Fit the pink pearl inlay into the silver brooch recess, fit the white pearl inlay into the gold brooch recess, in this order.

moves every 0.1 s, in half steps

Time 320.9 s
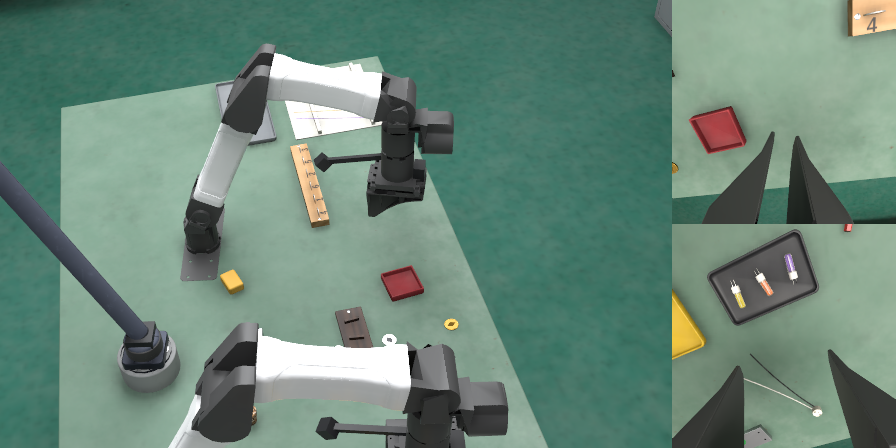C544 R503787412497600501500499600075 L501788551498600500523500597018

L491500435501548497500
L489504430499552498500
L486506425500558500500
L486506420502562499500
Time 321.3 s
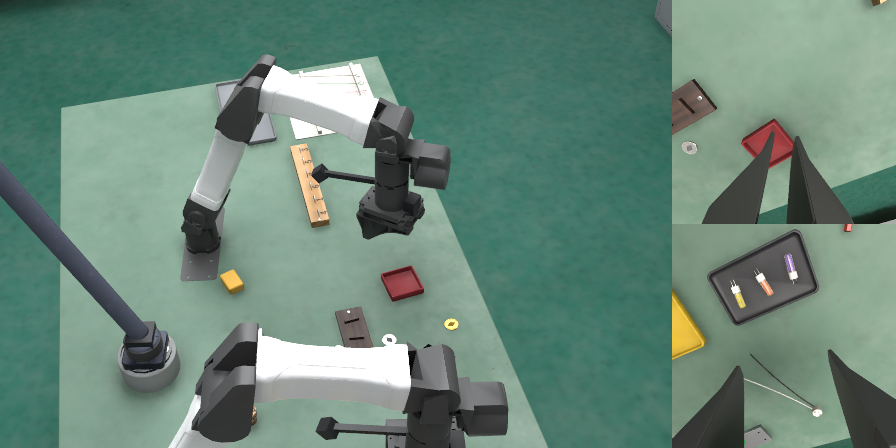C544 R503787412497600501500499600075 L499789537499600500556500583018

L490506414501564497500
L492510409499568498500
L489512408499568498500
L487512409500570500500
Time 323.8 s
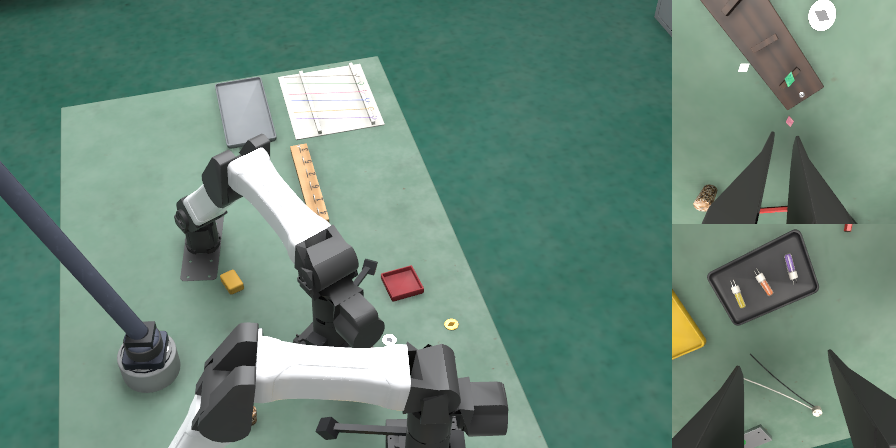C544 R503787412497600501500499600075 L489797477499600498579500438018

L497528484501516502500
L496538486503522501500
L496544486503524501500
L493542486503524501500
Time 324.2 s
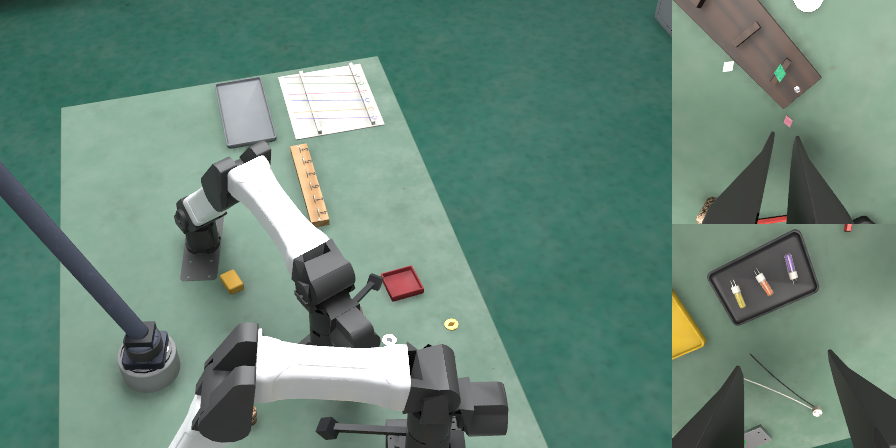C544 R503787412497600501500499600075 L488803474499600499570500429018

L497536488502520499500
L497528493502514499500
L498522496503508501500
L499514498
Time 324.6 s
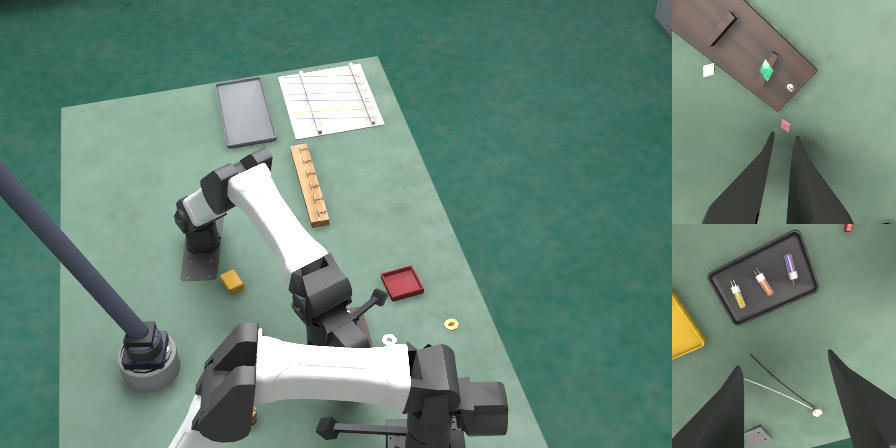C544 R503787412497600501500499600075 L488807473499600500563501422018

hold
hold
L501502497499500498500
L500500496498498496500
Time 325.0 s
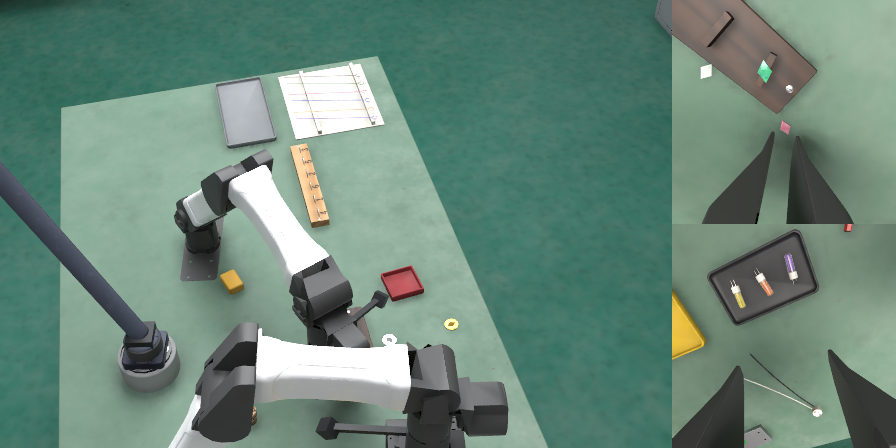C544 R503787412497600501500499600075 L488808472499600500563501422018

L500504496498498496500
L498508496498498496500
L499512498
L498516501500500500500
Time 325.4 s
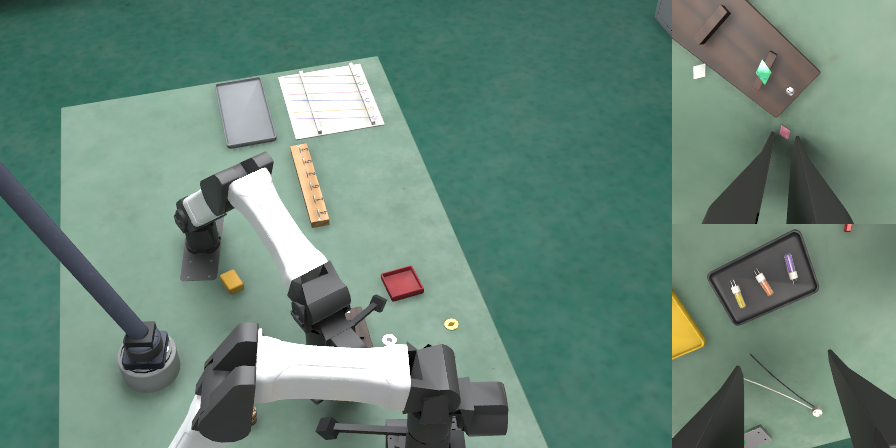C544 R503787412497600501500499600075 L488810472500600500564500423018

L500512500
L498510496
L496512497
L498516501
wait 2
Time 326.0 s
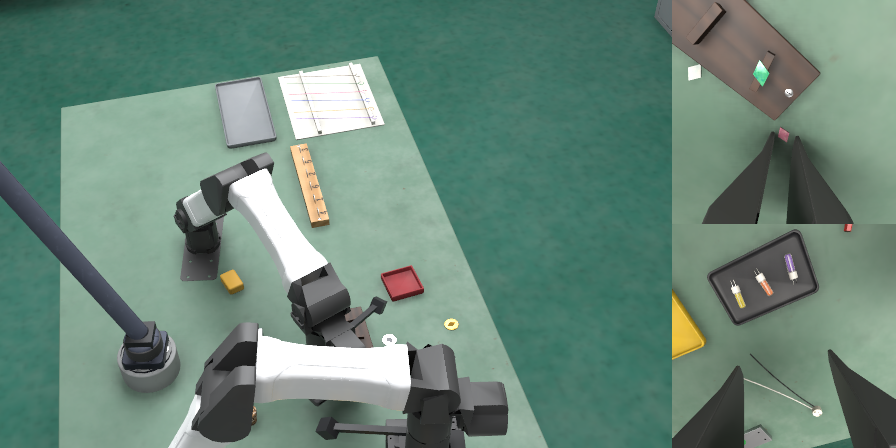C544 R503787412497600501500499600075 L488812472500600499564499423018

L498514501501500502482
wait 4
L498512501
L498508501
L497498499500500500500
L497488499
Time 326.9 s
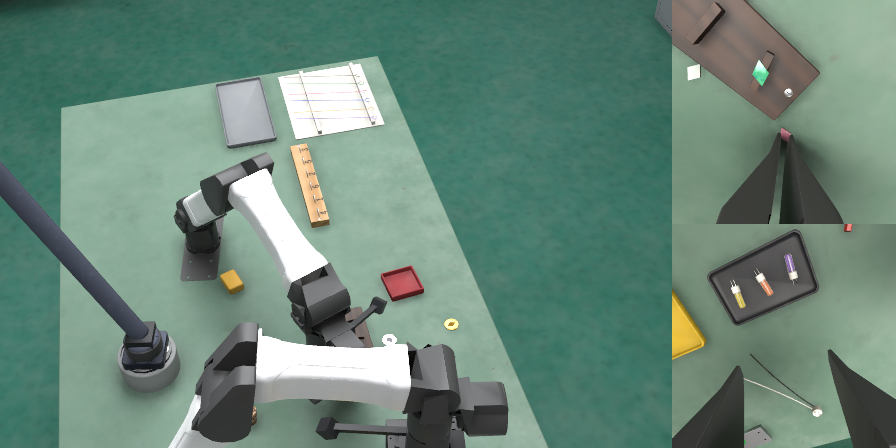C544 R503787412497600501500499600075 L488811472500600499564499423007

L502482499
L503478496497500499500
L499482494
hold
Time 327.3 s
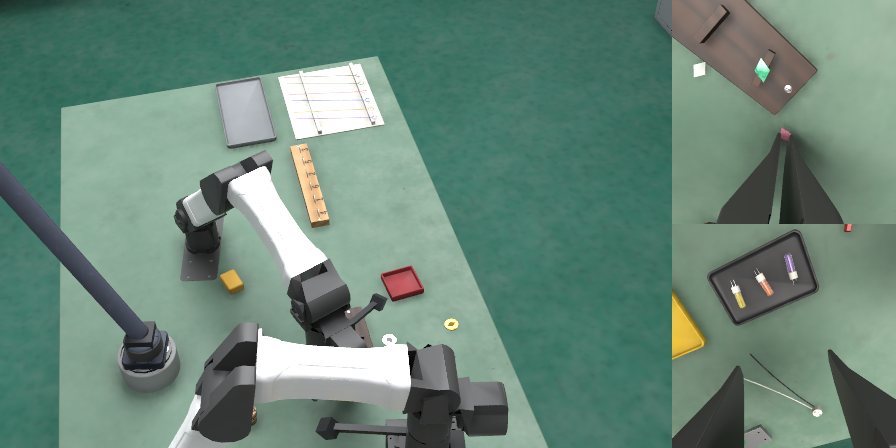C544 R503787412497600501500499600075 L488809472500600499564499423008

hold
L504482500498496501500
L508474503496490502500
L520466510494476505500
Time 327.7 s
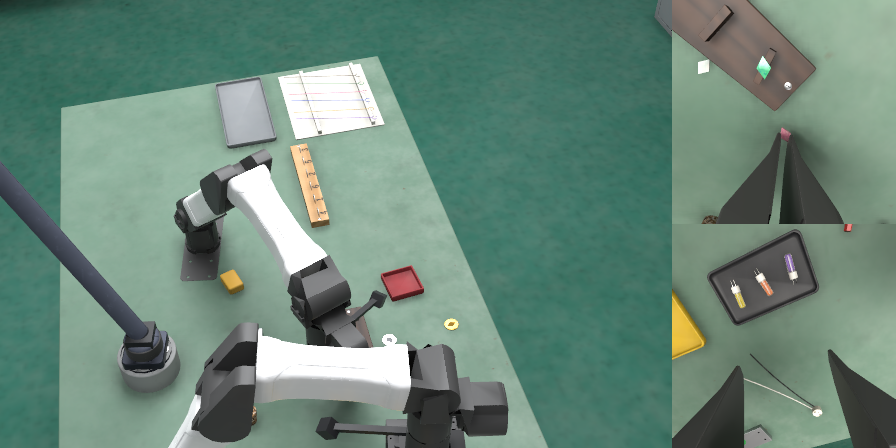C544 R503787412497600501500499600075 L489807472500600498566499425007

L535466523491460509500
L558468534485442510500
L571480542480430509500
L570494553478424510500
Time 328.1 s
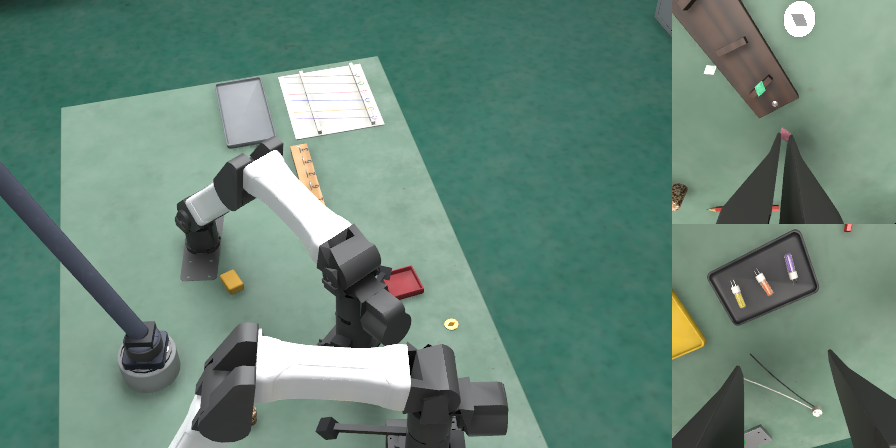C544 R503787412497600501500499600075 L497801477497599489585497447007

L563504558476422509500
L550514558477426507500
L536518552479434503500
L517516536482450500500
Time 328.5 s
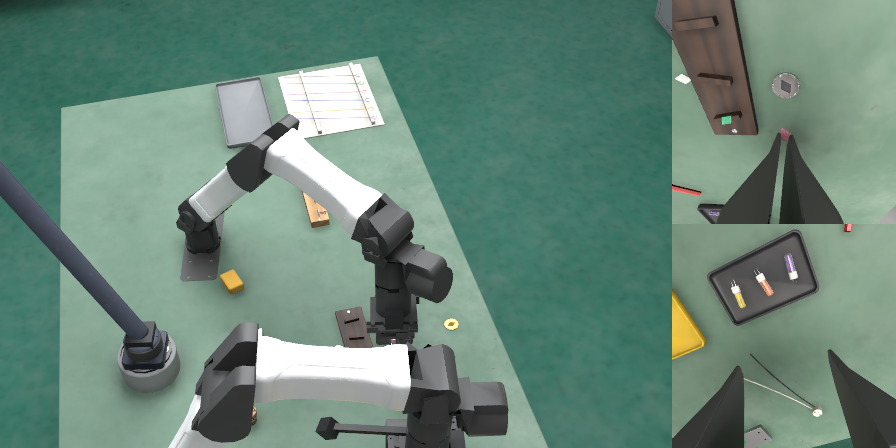C544 R503787412497600501500499600075 L509804489502596473600498501007

L507512523486464498500
L500504513493480499500
L498502505
hold
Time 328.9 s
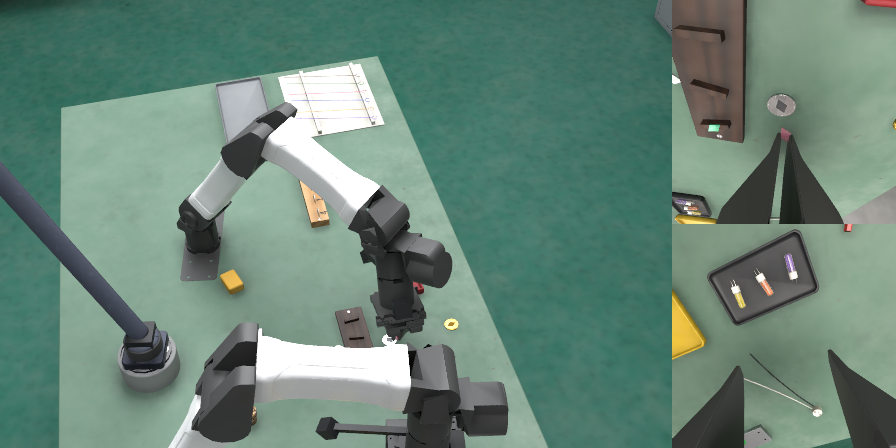C544 R503787412497600501500499600075 L510806492508595468598498517007

hold
hold
L499498503497504499500
L498500505497506499500
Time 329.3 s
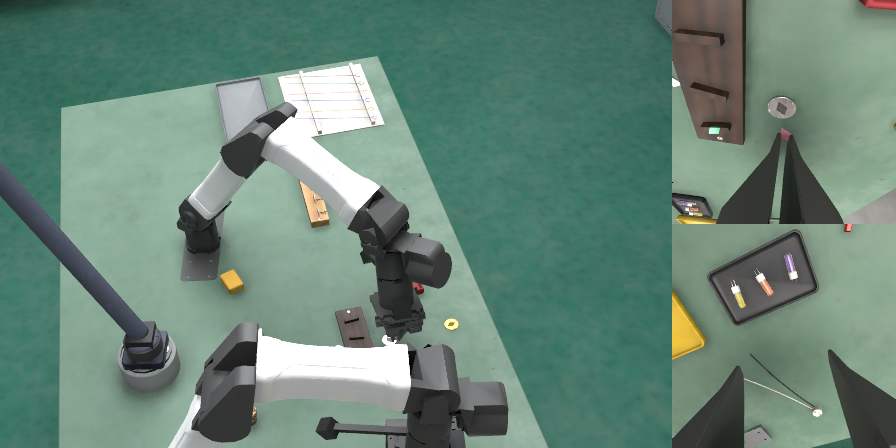C544 R503787412497600501500499600075 L509807493507594468599498517007

L496504506500508500500
L496508506500508500500
L496508506499506498500
L494510507500504500500
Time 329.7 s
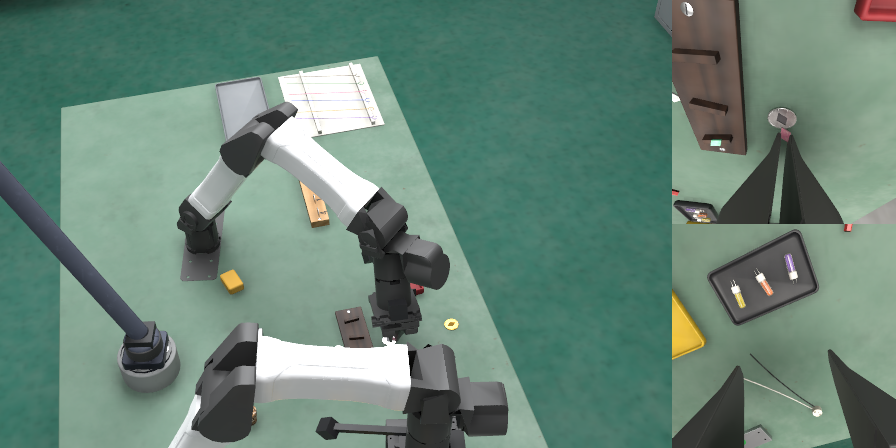C544 R503787412497600501500499600075 L508809494506595468599498511007

L496508506
L497506504
L497512504
L500516504501500502500
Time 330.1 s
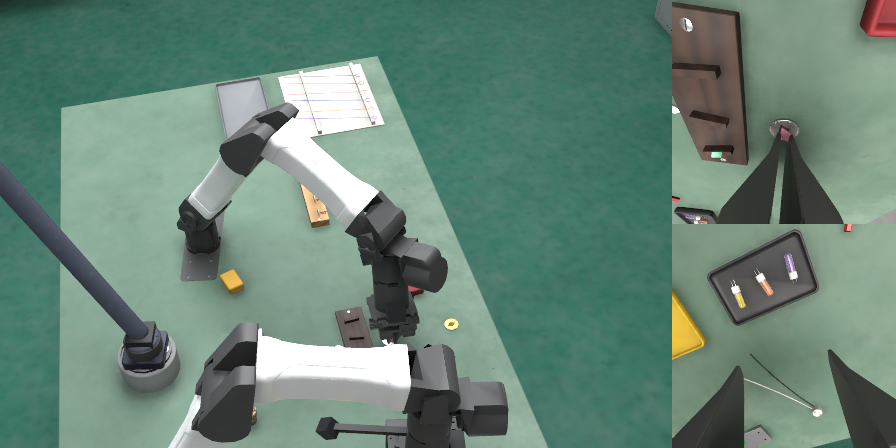C544 R503787412497600501500499600075 L508811494505595468599498511007

L501512502
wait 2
L502502504498500501500
L503496501497500499500
L501494502
L499494503
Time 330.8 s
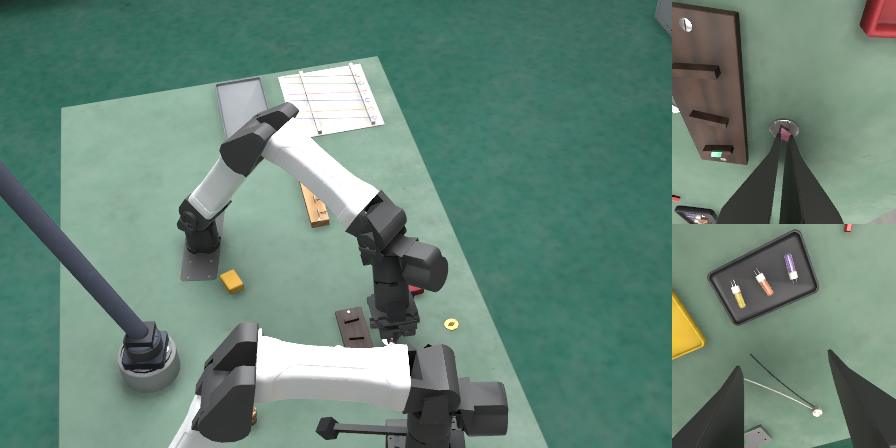C544 R503787412497600501500499600075 L508811494505595468599499511007

L497494504
L499494507
L499496507
hold
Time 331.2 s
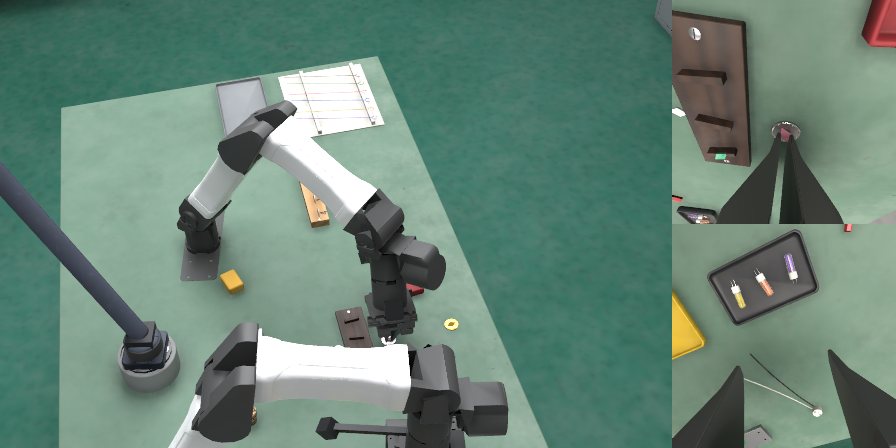C544 R503787412497600501500499600075 L507811495505595468599499511007

L500496504
L500496504
hold
hold
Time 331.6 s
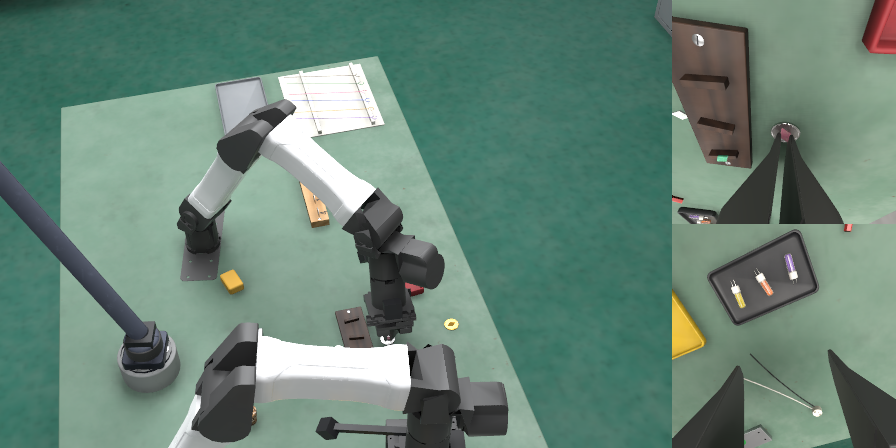C544 R503787412497600501500499600075 L506811496505595468599499511007

hold
L500500500500500500500
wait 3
L499500498
hold
L501500502
hold
L499500498500500500510
L499502498500500500506
L500500500
hold
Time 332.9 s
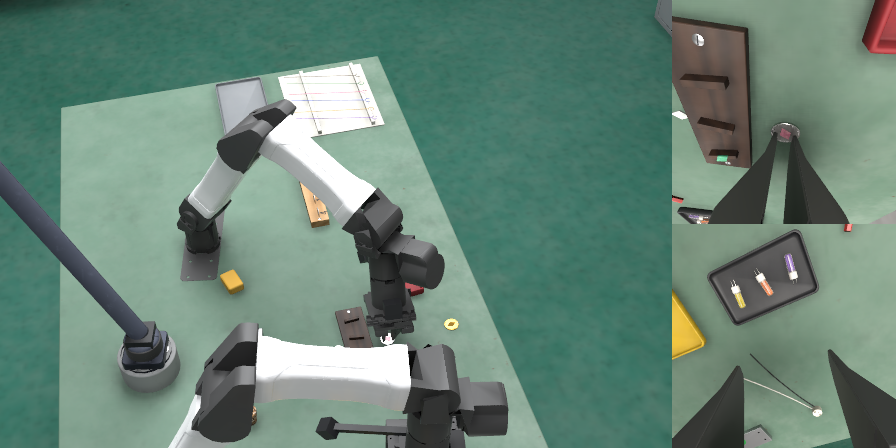C544 R503787412497600501500499600075 L506811496505595468599499511013

L499498498
L501492497
L503484501
L501486497513500500500
L499492498527500501500
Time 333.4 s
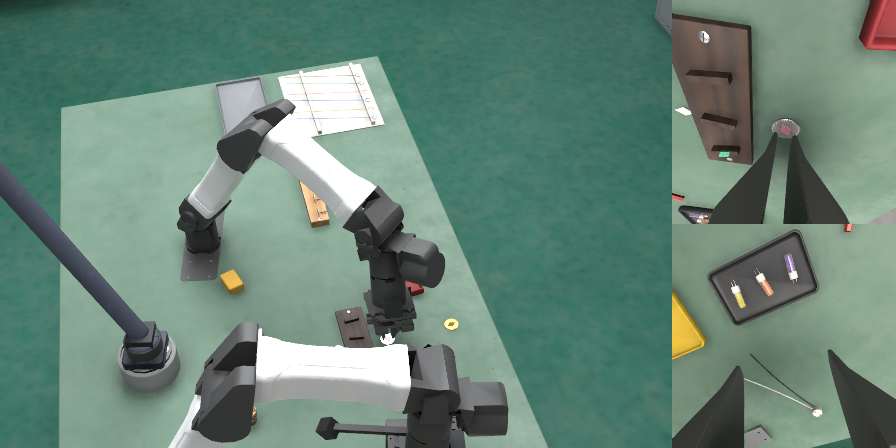C544 R503787412497600501500499600075 L506809496504596471599499511013

L502496499532498502500
L497498499529498504500
L497500499517500503500
hold
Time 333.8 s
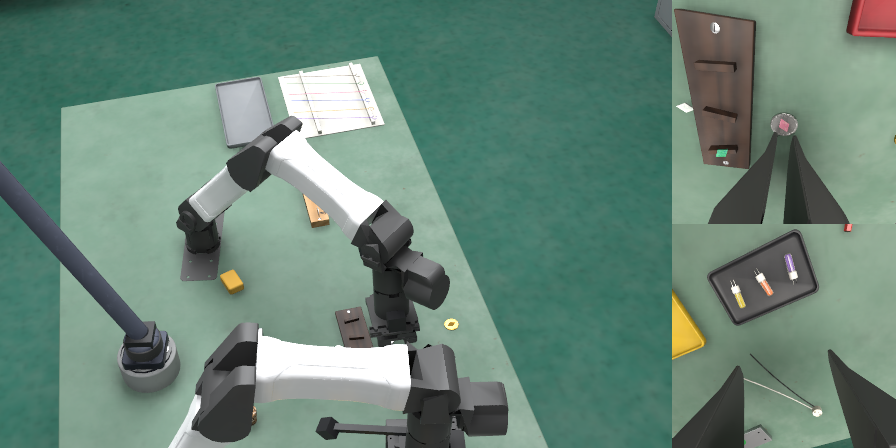C544 R503787412497600501500499600075 L506808496503599488599498511013

hold
hold
L499506498504500500493
L499510498507500501500
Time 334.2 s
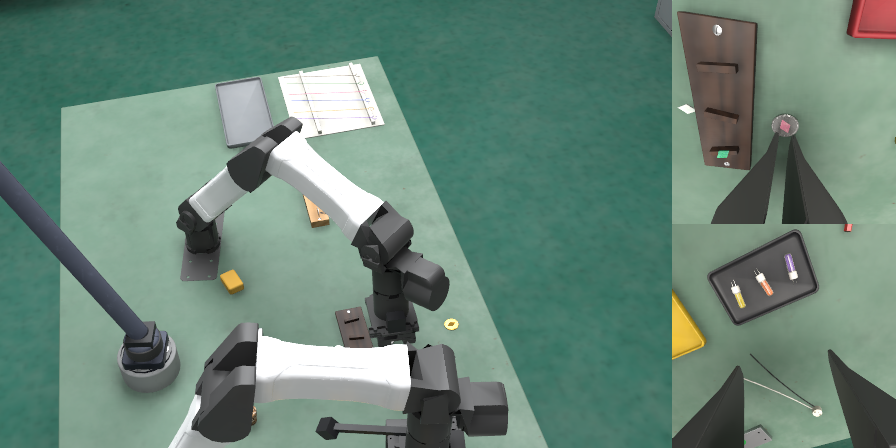C544 R503787412497600501500499600075 L506808496503599489599498511003

L499514498
L502514499
L500516500
L496518500503500501500
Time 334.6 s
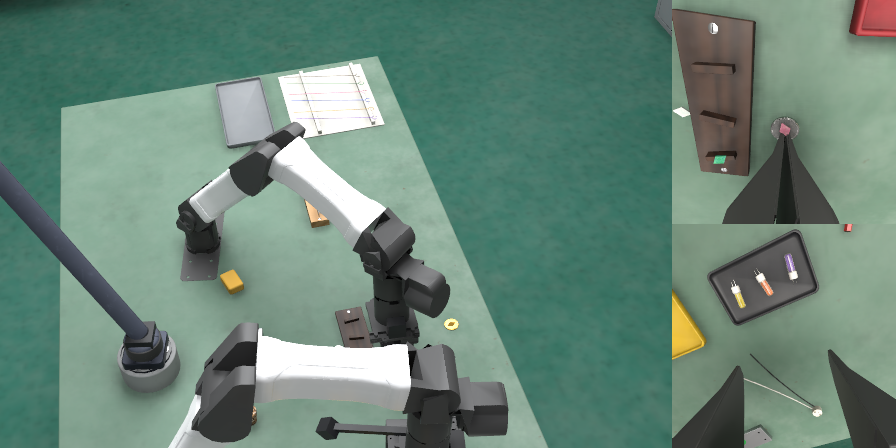C544 R503787412497600501500499600075 L506810495503600491599499511003

L495520504
L497518504503498501500
L501516502501490502500
L504514498500486500500
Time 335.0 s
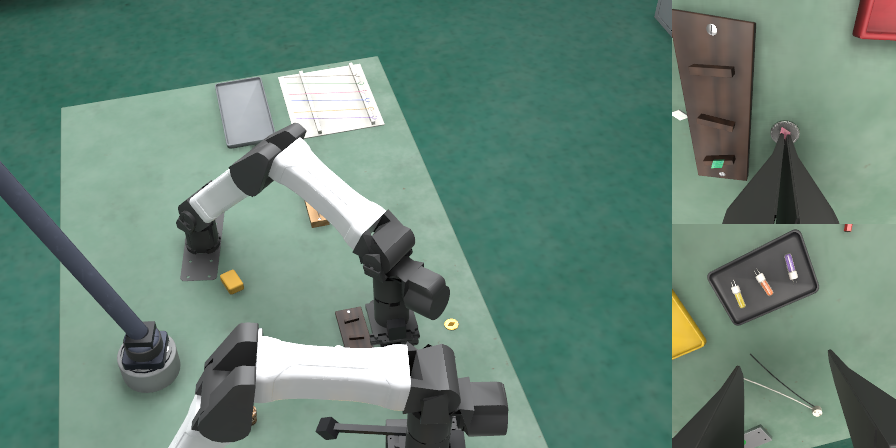C544 R503787412497600501500499600075 L506811496503600491599499514003

L500512496500506500500
L496510495500526500500
L503508501500516500500
L505504502502494499500
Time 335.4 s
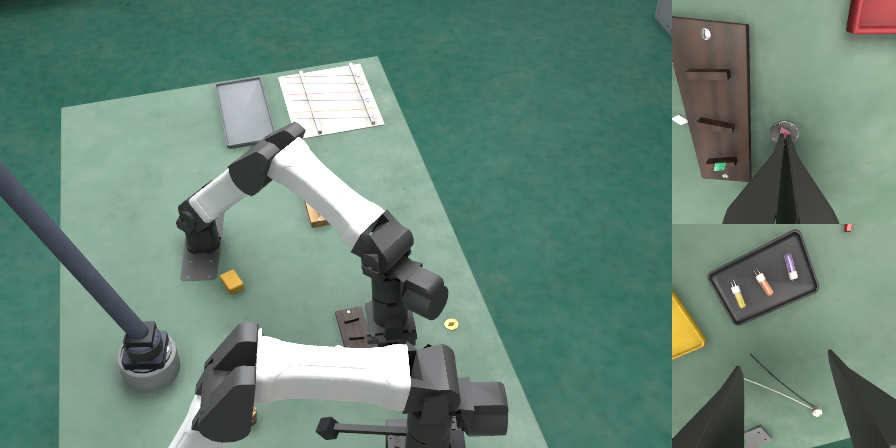C544 R503787412497600501500499600075 L506811496503600491600498507003

L502490499
L499478498500494500500
L499474498
L502474499
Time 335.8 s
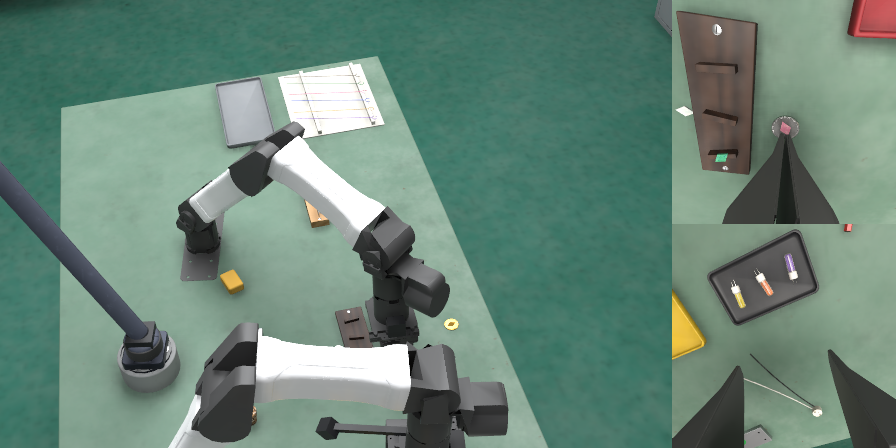C544 R503787412497600501500499600075 L506808496503600491599498512003

L502478499
L501482497
hold
hold
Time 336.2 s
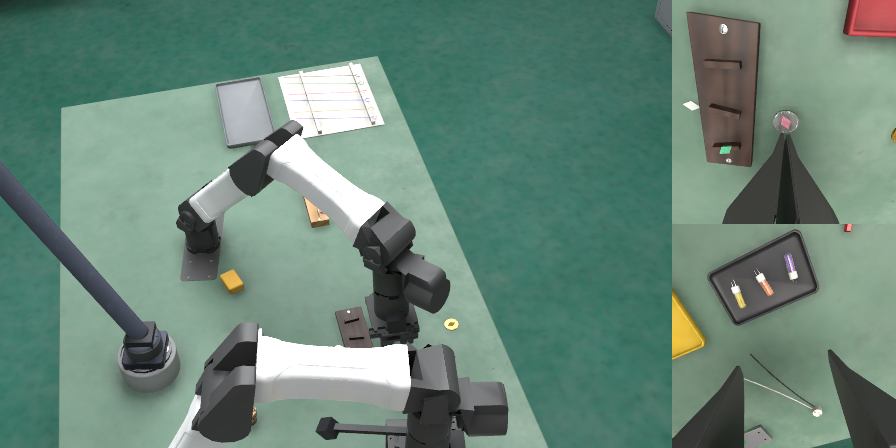C544 R503787412497600501500499600075 L506806496502600492599499511003

hold
L499482498499504498516
L494474496499510498500
L480470496502524499500
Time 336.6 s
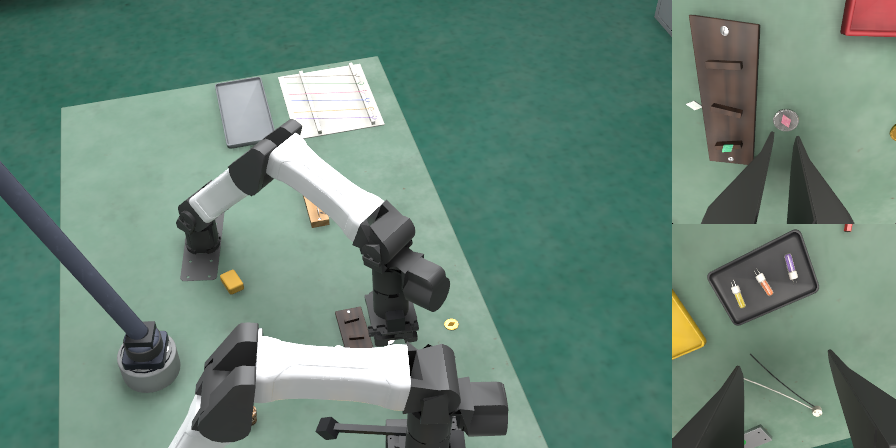C544 R503787412497600501500499600075 L505805496502600492600499509019

L464472495504540498500
L448478489504556498500
L439486489505568497500
L437496488505574497500
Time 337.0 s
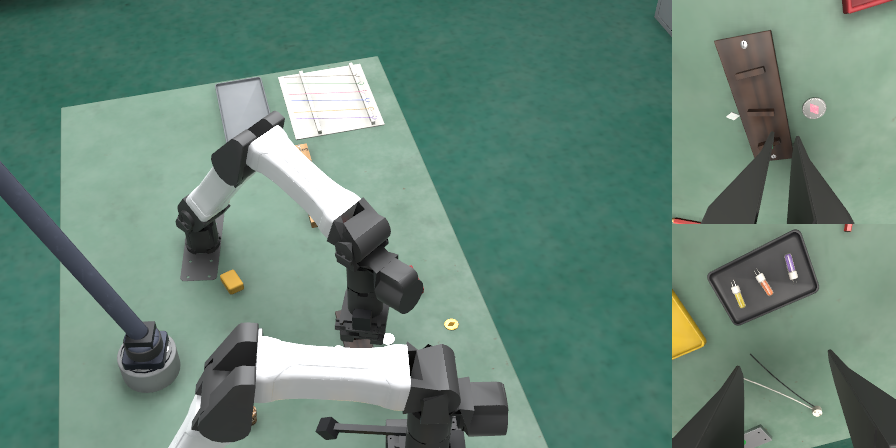C544 R503787412497600501500499600075 L497801494501600494597498475019

L434506492507576497500
L442514494506572495500
L454518496505564496500
L470518497503550496500
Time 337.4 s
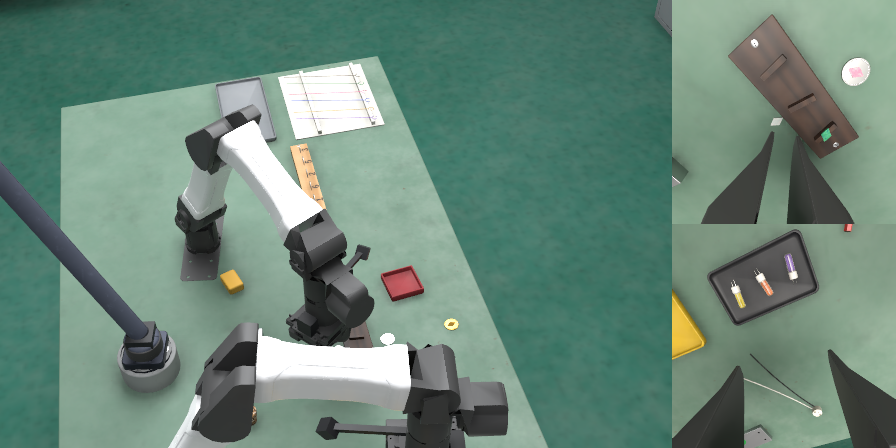C544 R503787412497600501500499600075 L485804492500600498573499432019

L484516499501534497500
L493512499501518497500
L497508499
hold
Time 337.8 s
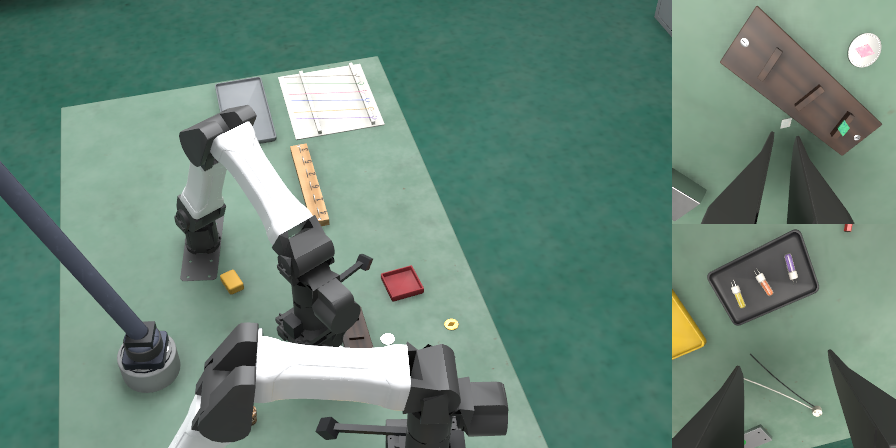C544 R503787412497600501500499600075 L483807492501600499562499422019

hold
L500498500500502500500
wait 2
L500506500500500500497
L500514504501498502500
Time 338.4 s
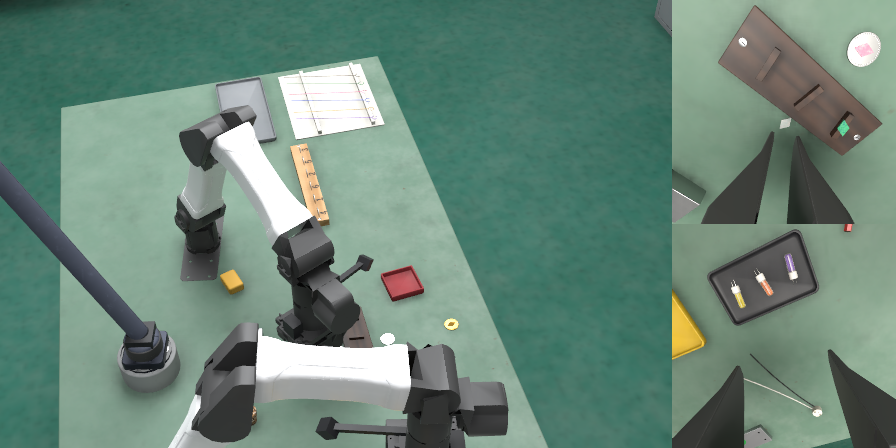C544 R503787412497600501500499600075 L483807492501600499562499422015

L499518503
L500520504501498502500
L500520504
L499518503
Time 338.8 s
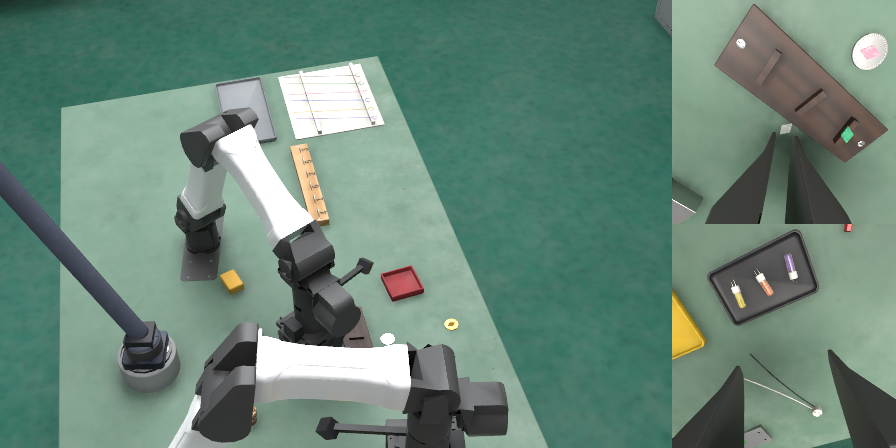C544 R503787412497600501500499600075 L483810493500600499563499422016

L500516500501500502500
L501516502
L498518501
L499518503
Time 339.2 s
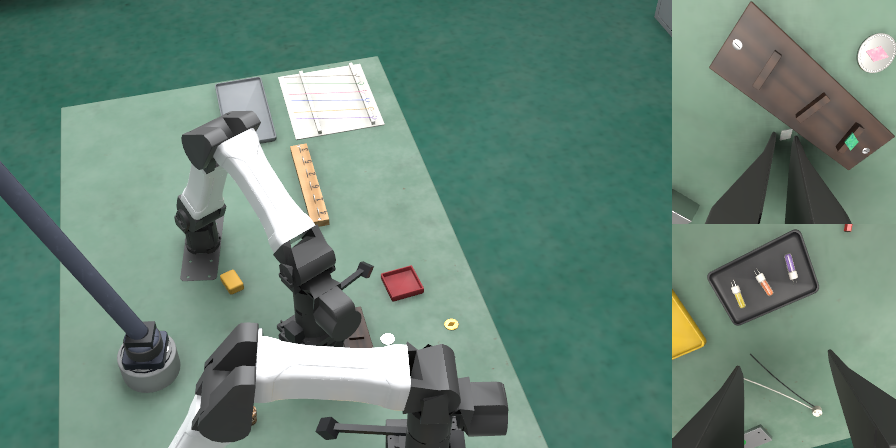C544 R503787412497600501500499600075 L483812492500600499562499422016

L502516504
hold
hold
L499516503501500502484
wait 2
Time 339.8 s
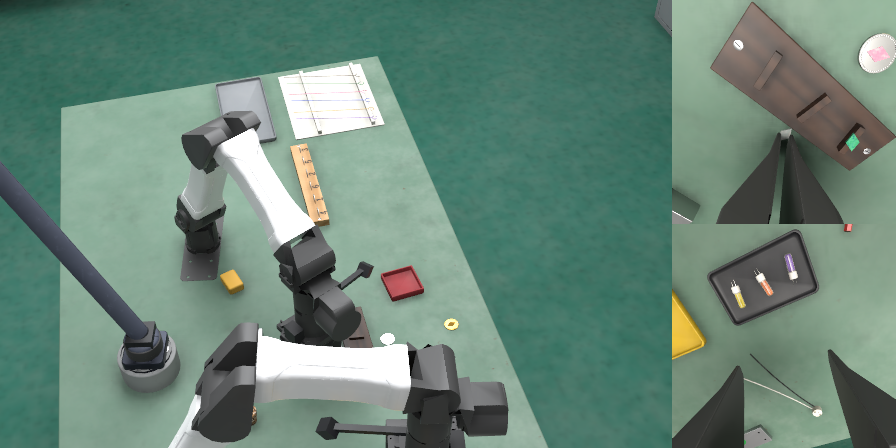C544 R503787412497600501500499600075 L483812492500600499562499422007

hold
L500516500
L500512500
L500504500
L501492497497500499500
L504484498
L504480498
L502480495
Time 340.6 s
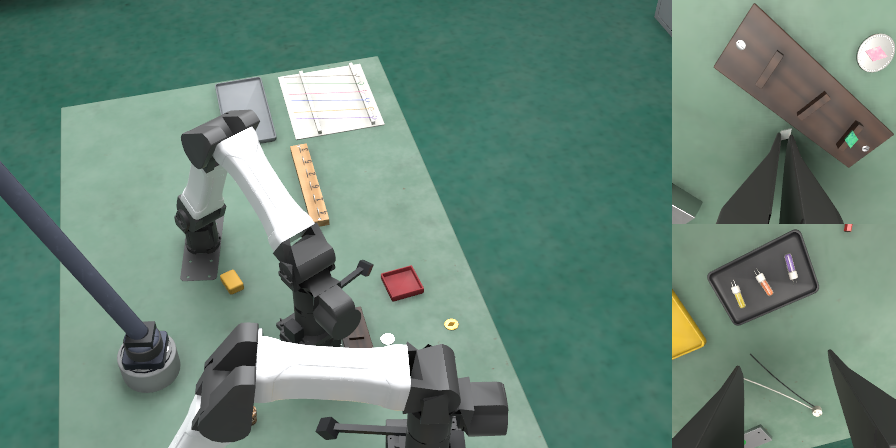C544 R503787412497600501500499600075 L483810493500600500563500422007

L501482493
hold
hold
L504490498
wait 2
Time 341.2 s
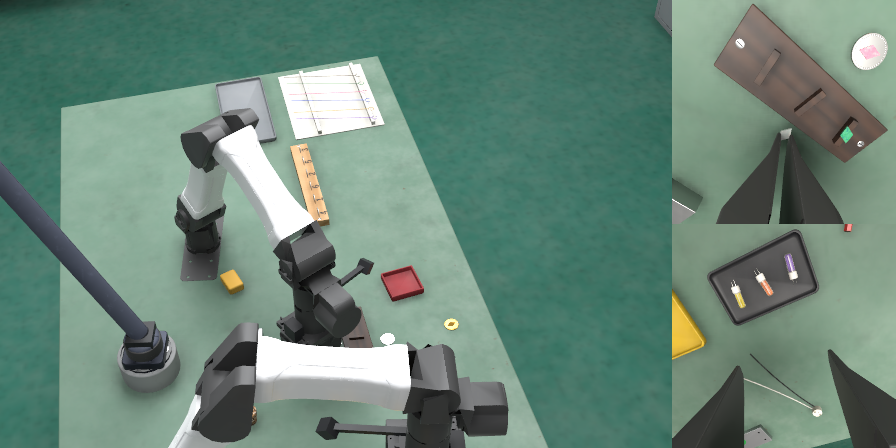C544 R503787412497600501500499600075 L483809492500600499562499422007

L501490497
L502488499
L504484498497498499500
L506482499498496501500
L509484500499488503500
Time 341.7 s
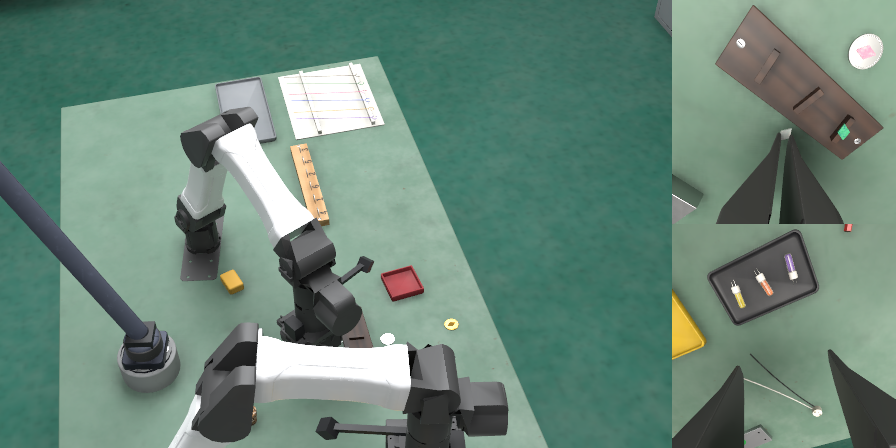C544 R503787412497600501500499600075 L484808493500600499563499423007

L514488502499480503500
L521492501500472504500
L526492503500464504500
L532490502498456505500
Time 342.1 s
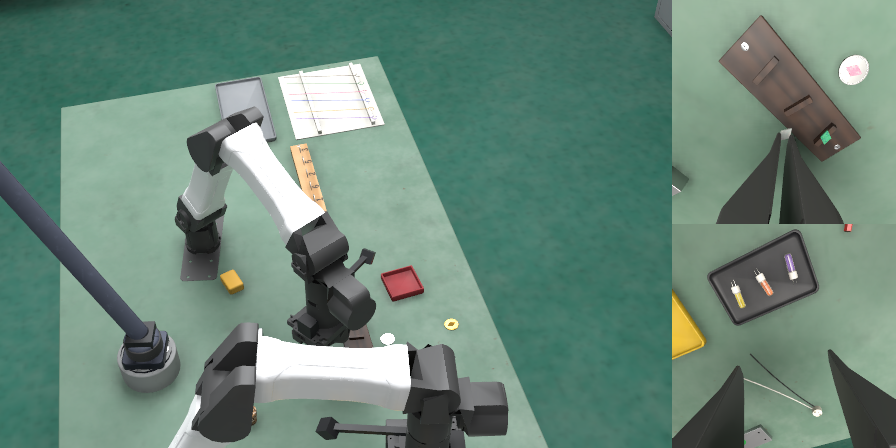C544 R503787412497600501500499600075 L487805493499600498574500432007

L535490503496448506500
L540490505496440506500
L543492506496434506500
L545494507494430505500
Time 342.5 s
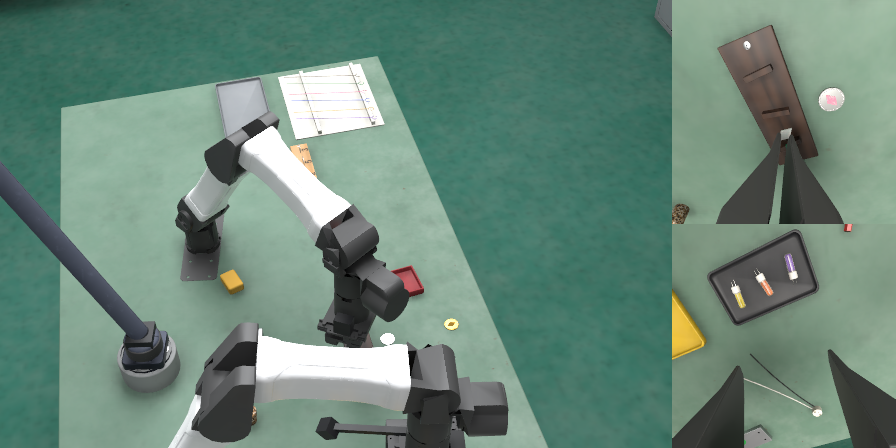C544 R503787412497600501500499600075 L494803493497600495593501463007

L546496509494426505500
L550496512491420504500
L553498513491416504500
L555500514492414502500
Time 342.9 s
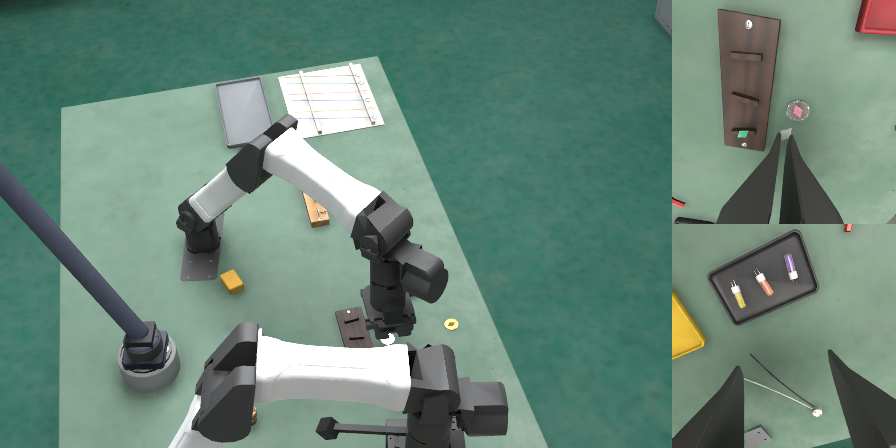C544 R503787412497600501500499600075 L505802495500599487598503521007

L561502511490412498500
L559502512490410498500
L560500514492408497500
L561502515493408494500
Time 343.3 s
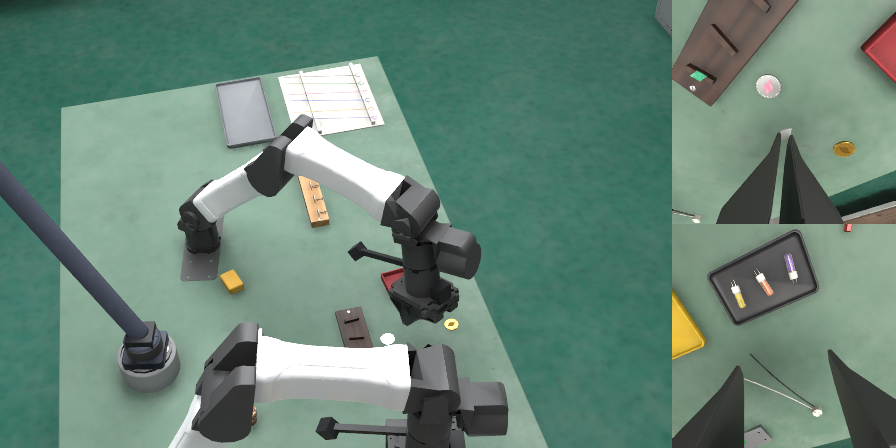C544 R503787412497600501500499600075 L516801498510598484568505573007

L555504518492410493500
L553506519492412493500
L552508520494412492500
L548508521497414493500
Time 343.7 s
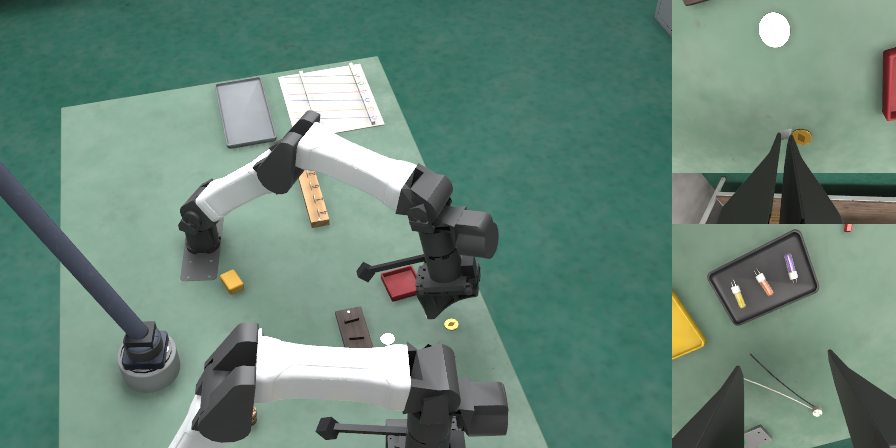C544 R503787412497600501500499600075 L526802501523597490515507599007

L547508520497418493500
L540510519498424492500
L535512519499426494500
L532512516502432495500
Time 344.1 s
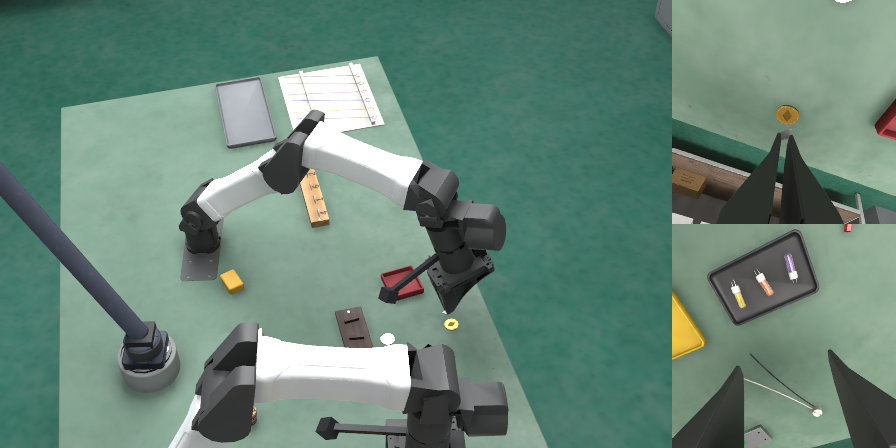C544 R503787412497600501500499600075 L534803505530595503463509592007

L528516513502436495500
L521516508502444495500
L517516507502450495500
L512514507503460496500
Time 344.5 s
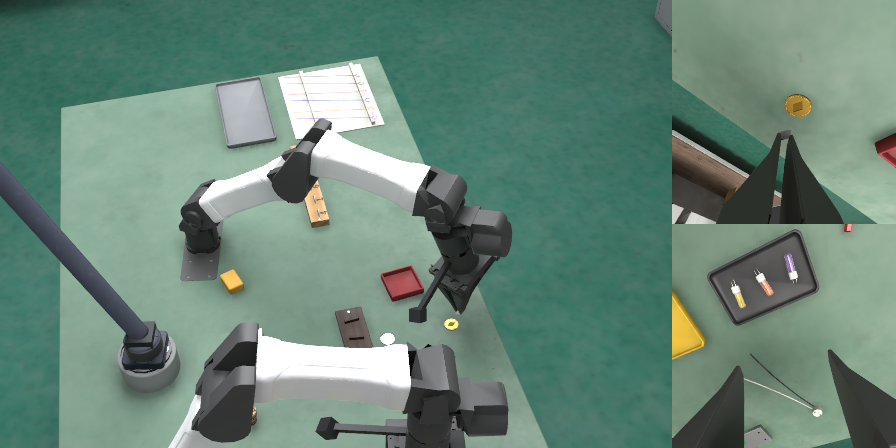C544 R503787412497600501500499600075 L538805506530594514433510574007

L504516505501468497500
L496516502502476499500
L491516500503484501500
L494506496502492499500
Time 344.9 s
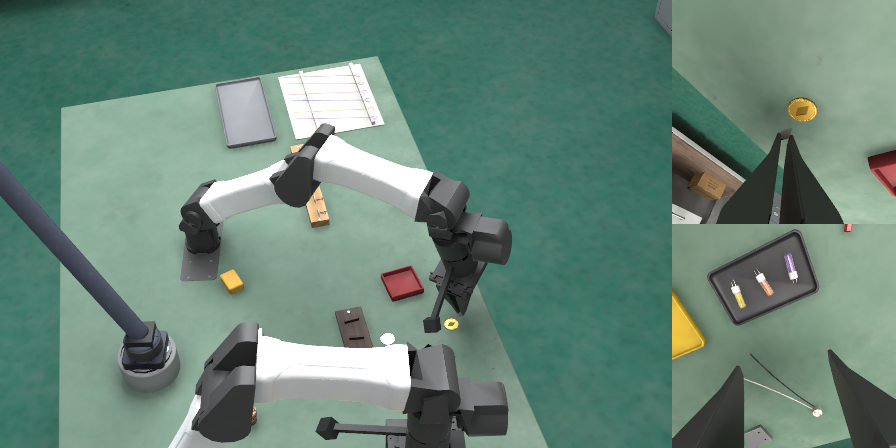C544 R503787412497600501500499600075 L538807507528593521419511558007

L497500495499498498500
hold
L501494497
hold
hold
